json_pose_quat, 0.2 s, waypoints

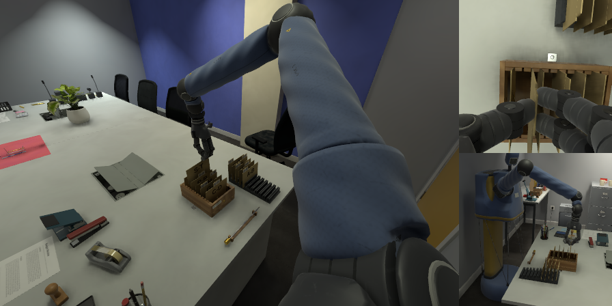R 805 -554 977, -6 -6 -100, -99 -8 6, 0, tips 0 -10 175, 15 8 177, -15 8 177. Base. Head -44 31. Camera 122 -71 1490, 61 -60 -52, -70 -72 0
{"arm": {"position": [0.805, -0.554, 0.977], "rotation": [0.043, 0.736, -0.676, -0.001], "gripper": 0.000, "thumb": [0.000, -0.010, 0.175], "index": [0.015, 0.008, 0.177], "middle": [-0.015, 0.008, 0.177]}, "base": [0.000, 0.000, 0.000], "head": [-0.773, 0.536]}

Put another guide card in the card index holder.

{"arm": {"position": [0.805, -0.554, 0.967], "rotation": [0.039, 0.736, -0.676, 0.001], "thumb": [0.000, 0.017, 0.160], "index": [0.015, -0.012, 0.167], "middle": [-0.015, -0.014, 0.166]}, "head": [-0.772, 0.536]}
